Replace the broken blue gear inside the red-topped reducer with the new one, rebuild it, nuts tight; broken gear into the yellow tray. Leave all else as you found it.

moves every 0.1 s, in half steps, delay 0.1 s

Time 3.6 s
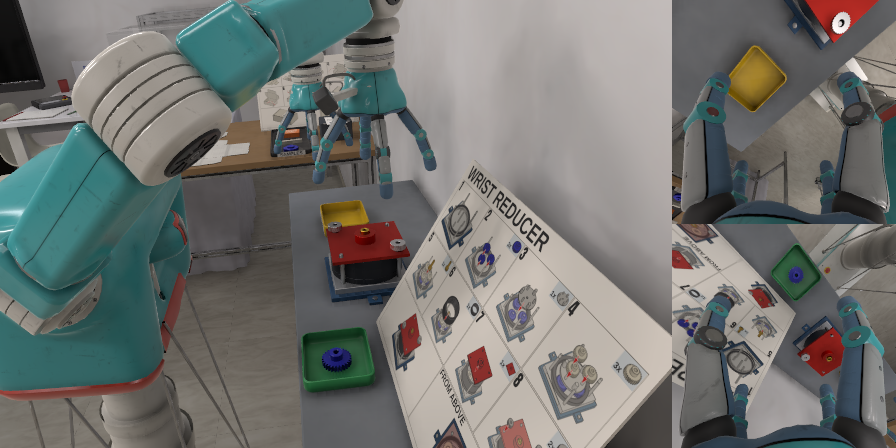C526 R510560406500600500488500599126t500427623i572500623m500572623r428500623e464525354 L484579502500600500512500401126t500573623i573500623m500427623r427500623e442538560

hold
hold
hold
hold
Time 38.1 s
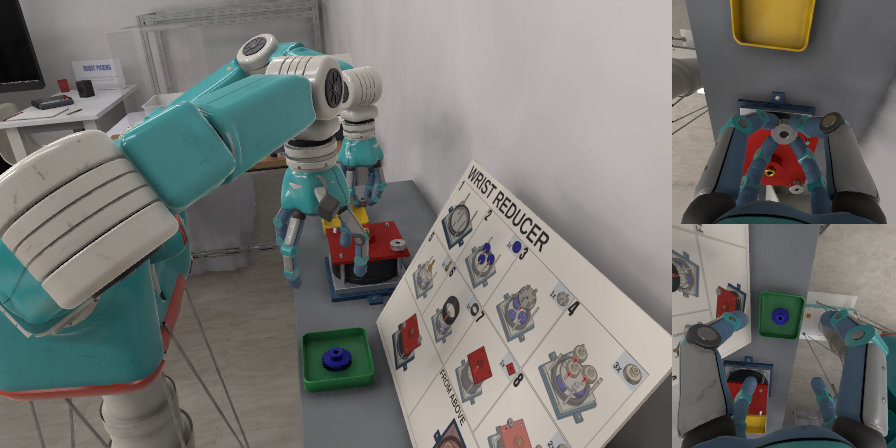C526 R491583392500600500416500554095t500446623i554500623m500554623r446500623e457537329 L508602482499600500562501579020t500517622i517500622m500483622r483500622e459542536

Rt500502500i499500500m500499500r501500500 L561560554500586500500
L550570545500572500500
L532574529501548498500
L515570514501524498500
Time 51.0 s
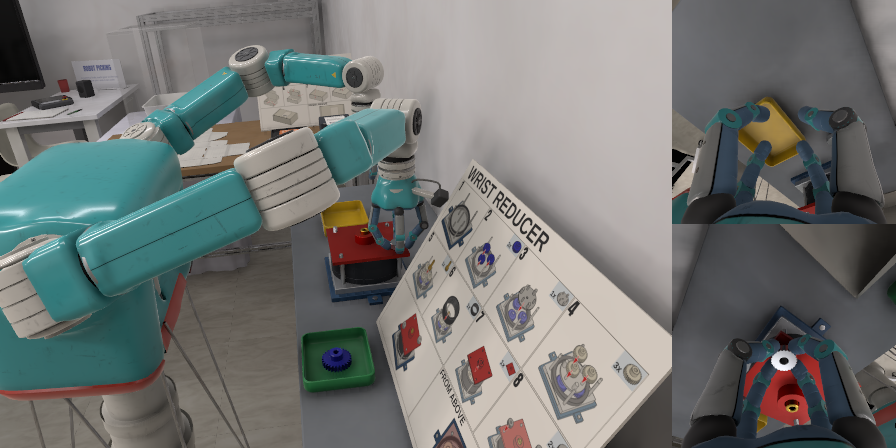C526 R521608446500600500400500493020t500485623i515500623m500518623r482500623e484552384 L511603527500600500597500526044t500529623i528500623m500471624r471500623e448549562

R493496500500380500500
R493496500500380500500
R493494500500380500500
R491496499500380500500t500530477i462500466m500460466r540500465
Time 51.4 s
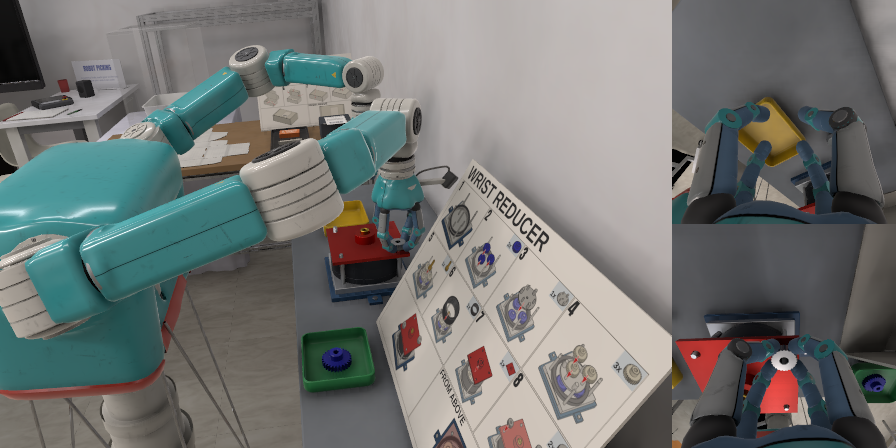C526 R521608446500600500443500418020t500485623i515500623m500518623r482500623e485555383 L511603527500600500597500526044t500529623i528500623m500471624r471500623e448549562

R492496498500380500500
R492494498500380500500
R492496498500380500500
R495496497500380500500e501504498
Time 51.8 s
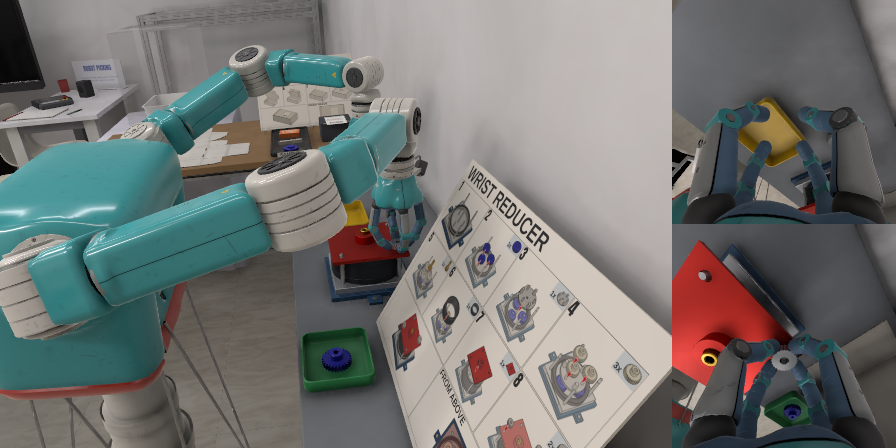C526 R521608446500600501529500404020t500485623i516500623m500518623r482500623e486558383 L511603527500600500597500526044t500529623i528500623m500471624r471500623e448549562

R495494497498382499500
R495494497498382499500i461500465m500460465
R497496498500380500500
R497496498500380500500r540500464
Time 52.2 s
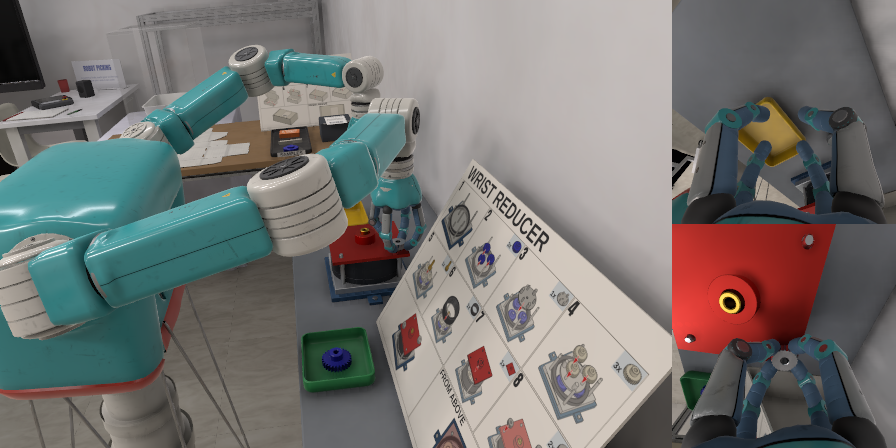C526 R520608446500600500592500462020t500485622i515500623m500518623r482500623e487560383 L511603527500600500597500526044t500529623i528500623m500471624r471500623e448549562

R497494498500380500500
R498496499500380500500
R498496499501380498500m499459464
R498494499501388498500
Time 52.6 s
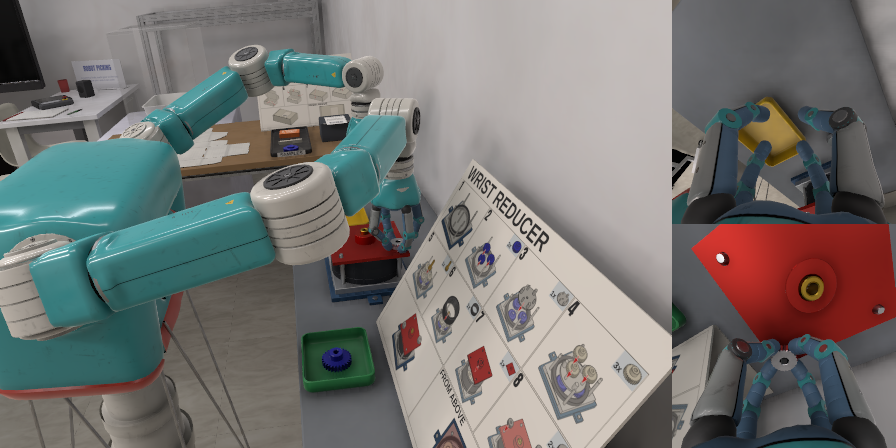C526 R520608446500600500588500548020t500485622i515500623m500518622r482500623e487562383 L511603527500600500597500526044t500529623i528500623m500471624r471500623e448549562

R499496502500430500500
hold
R499496502500496500500
hold
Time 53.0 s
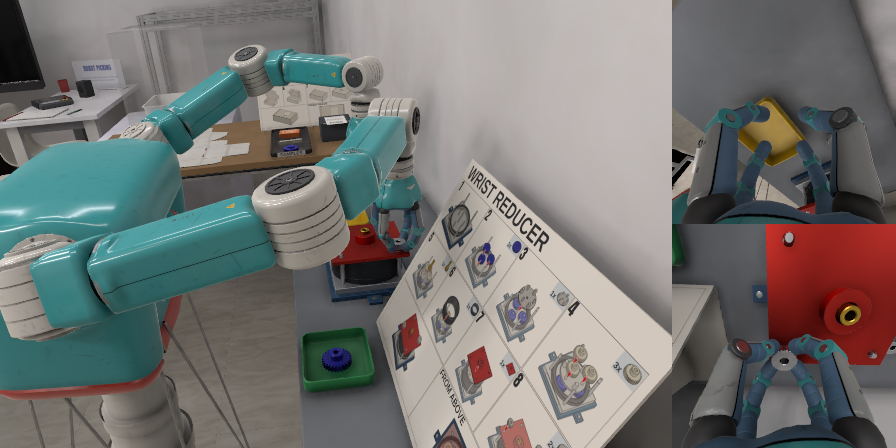C526 R520608446500600500560500580020t500485622i515500623m500518622r482500623e488563383 L511603527500600500597500526044t500529623i528500623m500471624r471500623e448549562

hold
Rt500524485i467500476m499466476r534500475
Rt500509496i487500494m500487494r514500494
Rt500499500i501500500m500501500r499500500
R499496502500512500500t500498500i502500500m500502500r498500500
R499496502500552500500t500497499i503500499m500503499r498500499
R497498501500594500500t500497499i503500499m500503499r497500499
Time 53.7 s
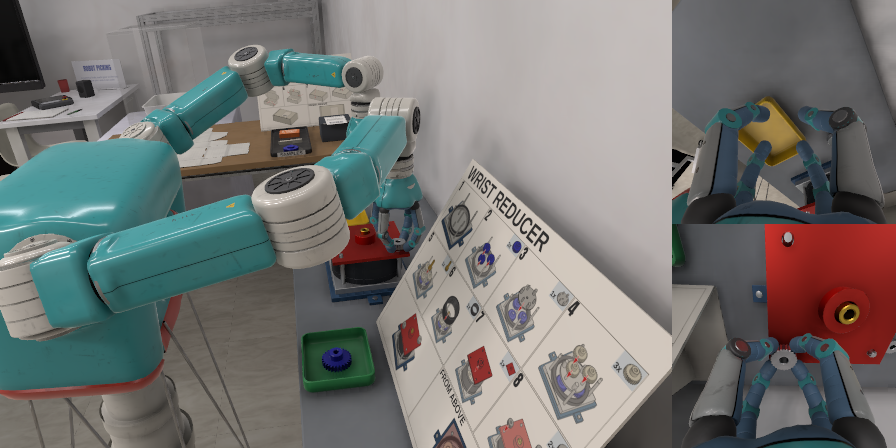C526 R520608446500600500566500575025t500482623i518500623m500520623r479500623e487563383 L511603527500600500597500526044t500529623i528500623m500471624r471500623e448549562

R497498501500614500500t500490499i511500499m500509500r490500499
R498496499500618500500t500490500i510500500m500507501r491500500
R498496499500618500500t500493501r494500501
R498496499500620500500e497486501
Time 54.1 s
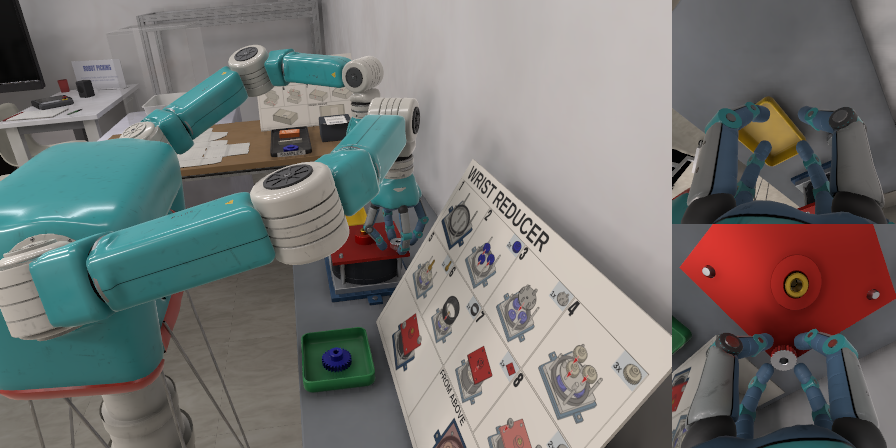C526 R520608446500600500599500512039t500474622i525500622m500526623r473500622e487562383 L511603527500600500597500526044t500529623i528500623m500471624r471500623e448549562

R498496499500620500500m500501500
R498496499500620500500r501500500
R498498499500618500500
R498498499500618500500
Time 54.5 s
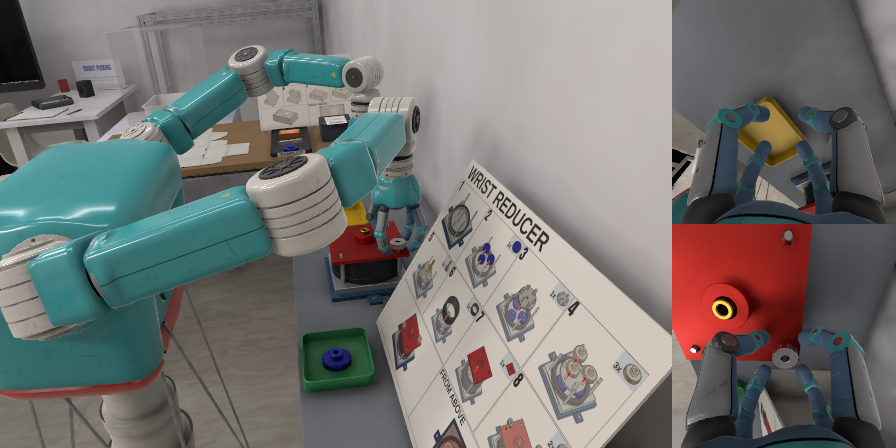C526 R520607446500600500572500430043t500471623i529500623m500528623r471500623e487559383 L511603527500600500597500526044t500529623i528500623m500471624r471500623e448549562

R498496499500620500500
R498496499500620500500
R497496501500620500500e493480500
R498498499500620500500
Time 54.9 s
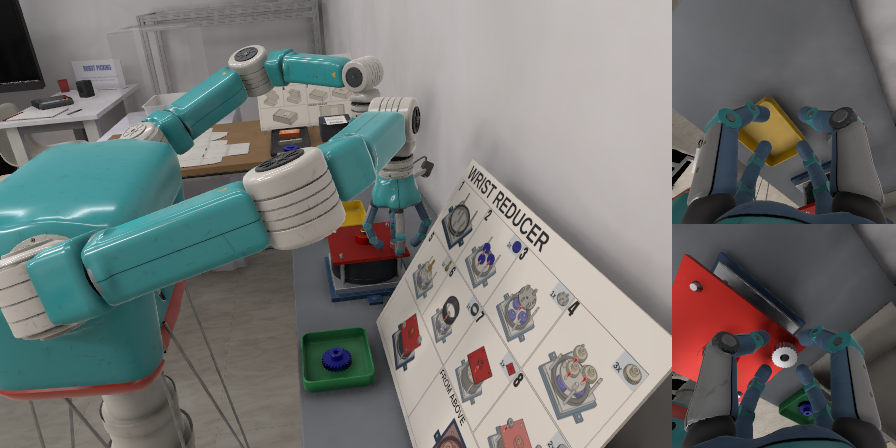C526 R520607446500600500491500400044t500471623i529500623m500528623r471500623e486557383 L511603527500600500597500526044t500529623i528500623m500471624r471500623e448549562

R498496499500618500500
R498498499500618500500
R500496500500620500500
R497496501500620500500
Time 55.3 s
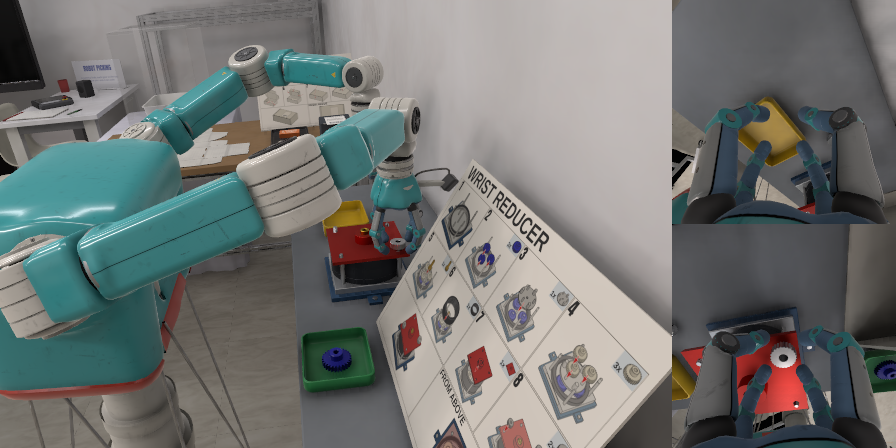C526 R520608446500600500417500444044t500471623i529500623m500528623r471500623e485554383 L511603527500600500597500526044t500529623i528500623m500471624r471500623e448549562

R497496501500620500500
R498498499500620500500
R500498500500618500500
R498496499500618500500
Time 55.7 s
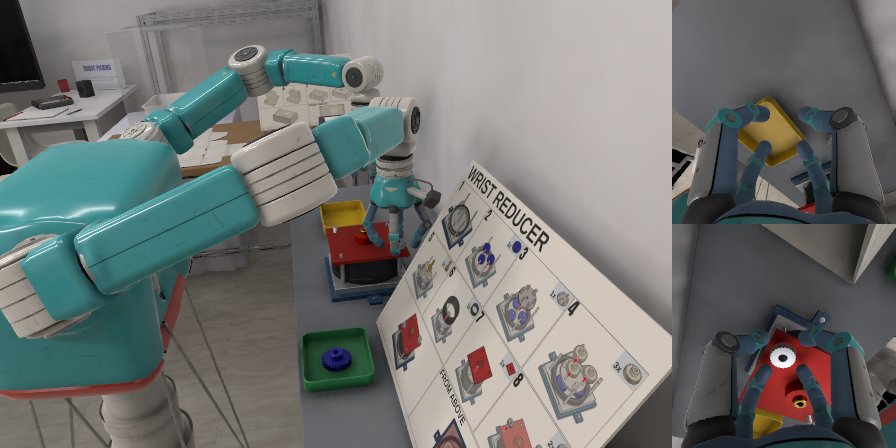C526 R520608446500600500405500530044t500471623i529500623m500528623r471500623e484551384 L511603527500600500597500526044t500529623i528500623m500471624r471500623e448549562

R498496499500620500500
R498498499500620500500e490480508
R498496499500618500500
R498496499500610500500
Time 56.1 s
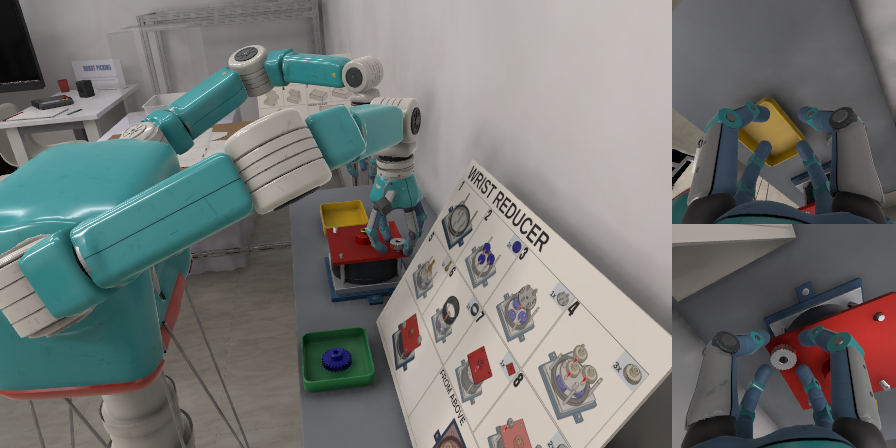C526 R520608446500600500474500597044t500471623i529500623m500528623r471500623e481546386 L511603527500600501597500526044t500529623i528500623m500471624r471500623e448549562

R497496501502570501500
R497498501500526500500
hold
hold
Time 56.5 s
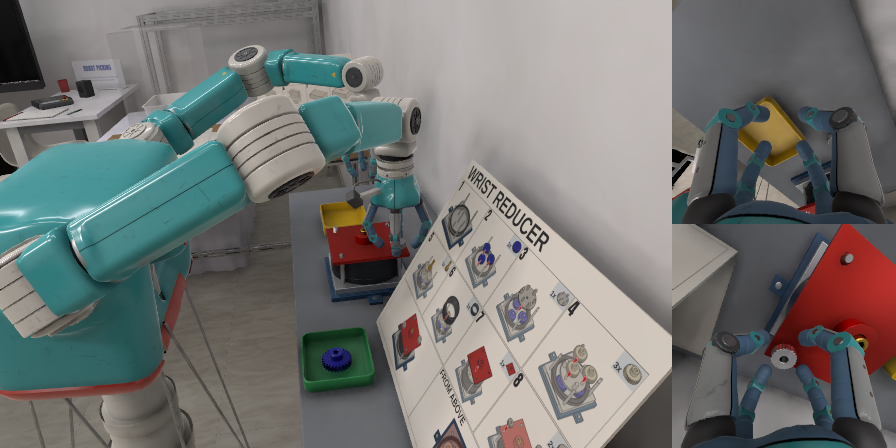C526 R520608446500600500516500599044t500471623i529500623m500528623r471500623e481544387 L511603527500600500597500526044t500529623i528500623m500471624r471500623e448549562

R498496499t500505500i497500501m500496500r504500500
Rt500513500i489500501m500488500r512500500
R500496500t500513500i489500500r512500500
R500496500502490501500t500506500i487500500m500489500r512500500
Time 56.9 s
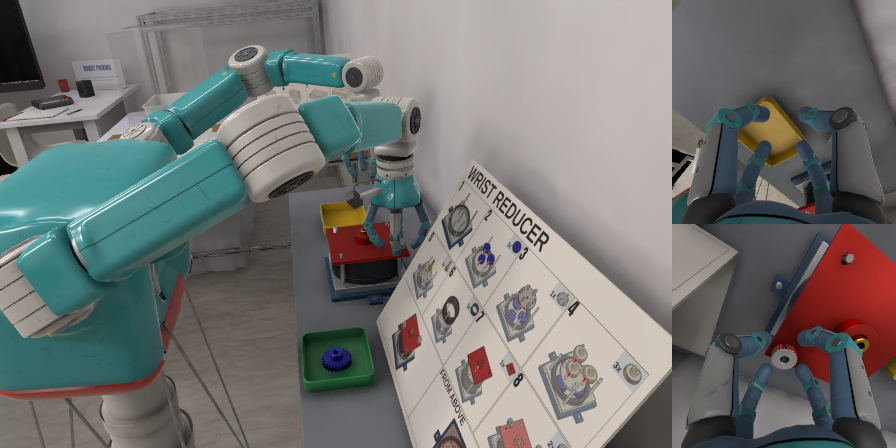C526 R520608446500600500516500599035t500476624i526500624m500525623r475500623e481544387 L511603527500600500597500526044t500529623i528500623m500471624r471500623e448549562

R497498501500450500500t500503500i494500500m500494500r506500500
R497498501501408498500t500504499i498500499m500497499r503500499
R497498501500386500500t500516492i481500489m500480489r520500489
R497498501500382500500t500526484i468500477m500467476r533500476
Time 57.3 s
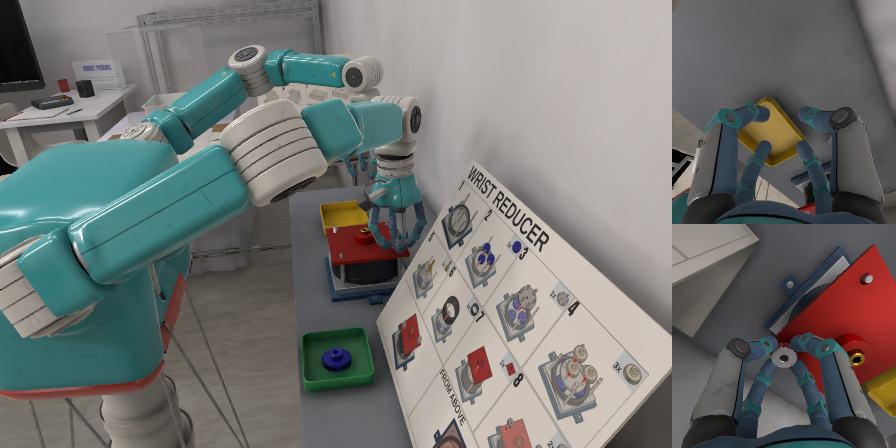C526 R520607446500600500480500598024t500482624i519500624m500519625r481500625e482546386 L511603527500600500597500526044t500529623i528500623m500471624r471500623e448549562

R497498501500380500500t500527482i466500475m500464473r535500473
R496496500501380498500t500525484i468500477m500466475r534500475
R496496500501380498500t500526482i467500475m500464473r535500473
R494496501500380500500i466500474m500463472r536500472
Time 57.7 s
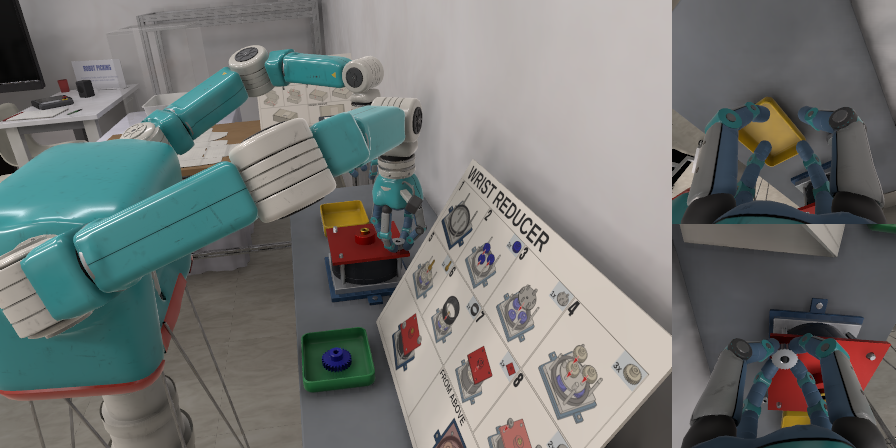C526 R521607446500600500412500547020t500484623i517500623m500518623r483500623e484550384 L511603527500600500597500526044t500529623i528500623m500471624r471500623e448549562

R494496501500380500500t500527481m500463471r536500471
R496496500500380500500i465500473m500462470r537500470e502508497
R494496499501380498500t500528480i464500472m500462469r537500469
R494496499499380497500
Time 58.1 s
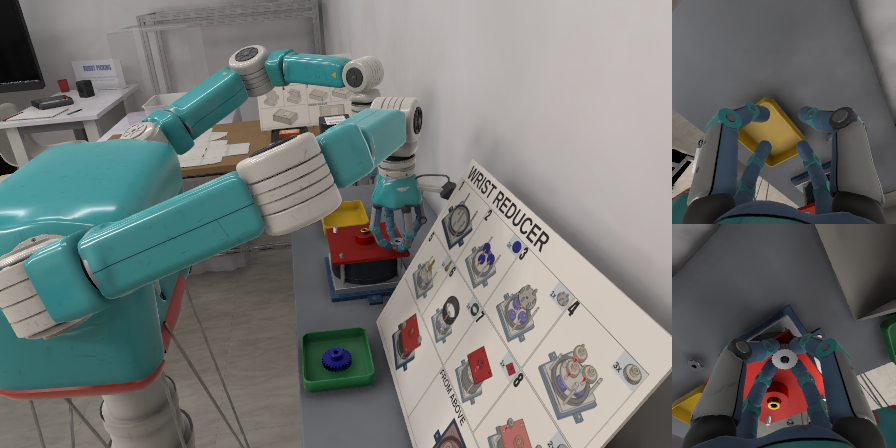C526 R521607446500600500408500460020t500484623i517500622m500518623r483500623e485553383 L511603527500600500597500526044t500529623i528500623m500471624r471500623e448549562

R494496499498380499500i464500471
R497496498500382500500m500462468r537500469
R497496498500382500500
R497496498500380500500t500529479i463500469m500461467r537500469
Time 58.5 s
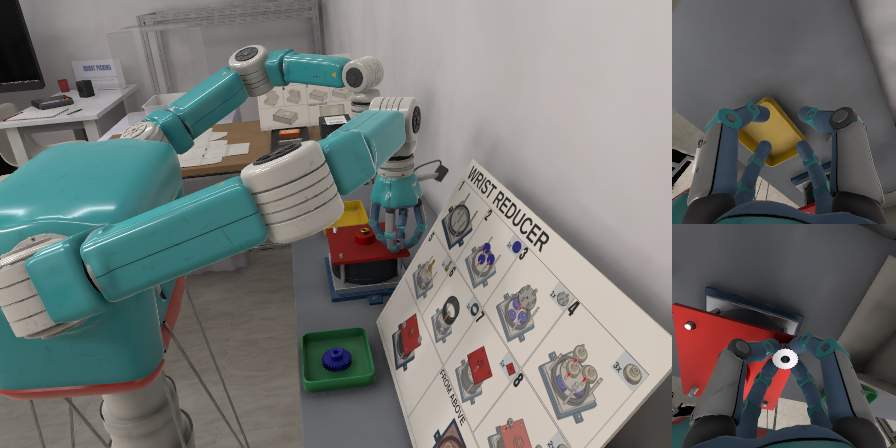C526 R520607446500600500484500401020t500484623i517500622m500518623r484500622e486557383 L511603527500600500597500526044t500529623i528500623m500471624r471500623e448549562

R497496498500380500500
R497496498501380498500
R498496499501380498500
R498496499500380500500
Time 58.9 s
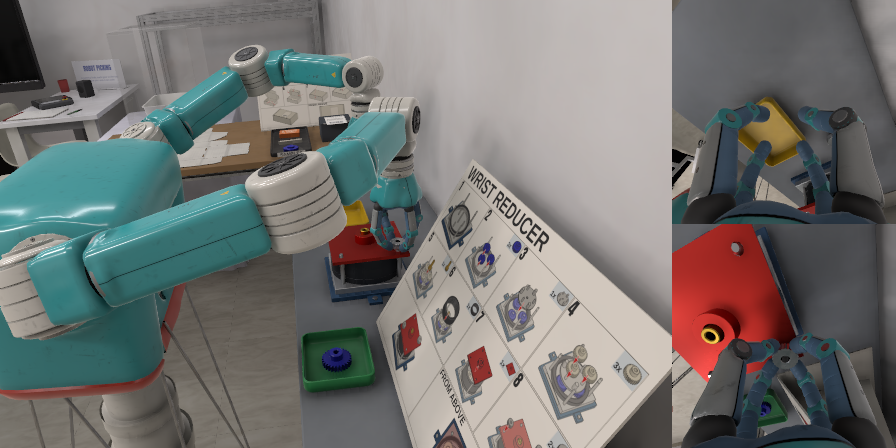C526 R520607446500600500558500419020t500485623i517500622m500518623r484500622e487559383 L511603527500600500597500526044t500529623i528500623m500471624r471500623e448549562

R497496501500380500500
R497496501500382500500
R499496502501382498500
R499496502501380498500
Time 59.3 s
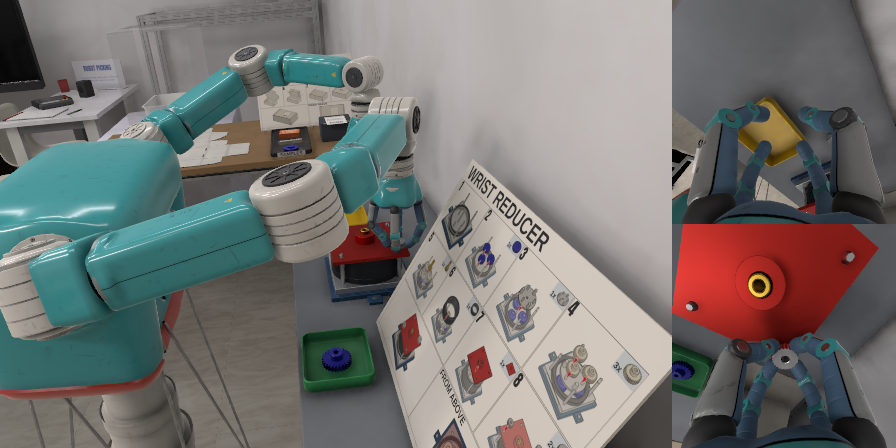C526 R520607446500600500600500494020t500485623i517500622m500518623r484500622e487562383 L511603527500600500597500526044t500529623i528500623m500471624r471500623e448549562

R498496503500380500500
R498496503500388500500
R496496502500428500500
hold
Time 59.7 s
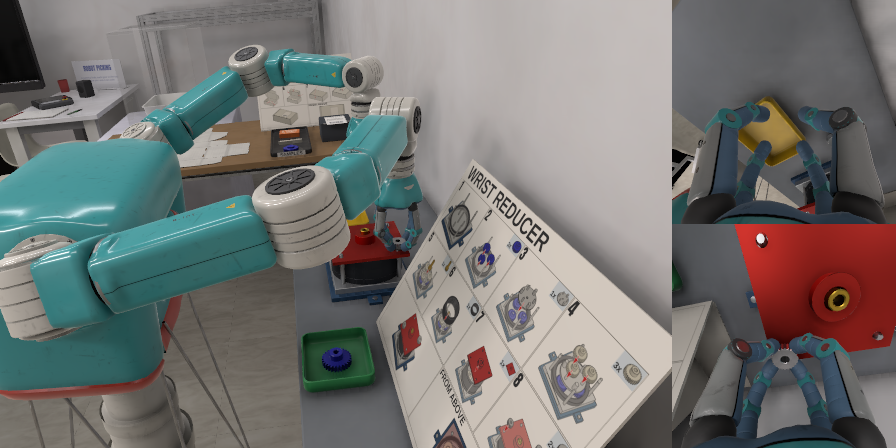C526 R520607446500600500569500573020t500485623i517500622m500518623r484500623e488563383 L511603527500600501597500526044t500529623i528500623m500471624r471500623e448549562

R495496504500496500500
hold
Rt500523485i469500479m500467477r531500478
Rt500508496i488500494m500487494r512500494
Rt500499500i501500500m500501500r499500500
Rt500498500i502500500m500502500r499500500
R496496502500510500500t500497500i503500500m500503500r498500500
